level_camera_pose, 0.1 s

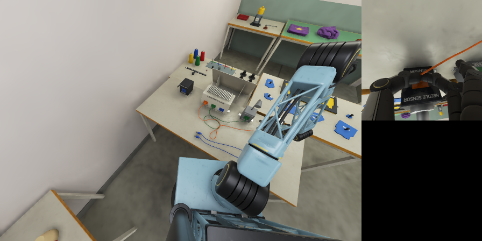R 735 877 445, 14 87 47, -82 -16 54, 0, tips 0 -13 157, 30 91 177, 0 6 162, -30 106 172. Base. Camera 932, 0 85 53, 100 0 0
R684719361514587547418484554000t500500500i500500500m500500500r500500500 B500500500

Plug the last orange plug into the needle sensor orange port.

Rt500497499i500514493m500501495r500506496
